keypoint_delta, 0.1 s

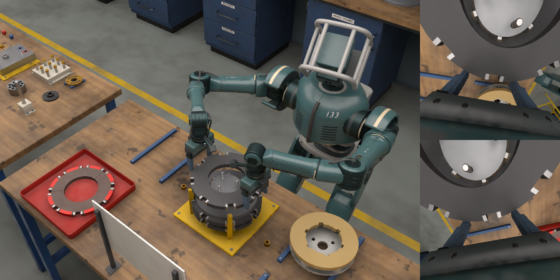R -77 1297 1293, -2 100 2, -69 0 -73, 90. L 121 1298 1104, 4 100 -3, 69 -1 73, 89. Base. Camera 1490, -2 68 74, 100 3 0

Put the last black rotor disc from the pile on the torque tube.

R504522497503500492508500500 L495521508488501501495499507 B500500500
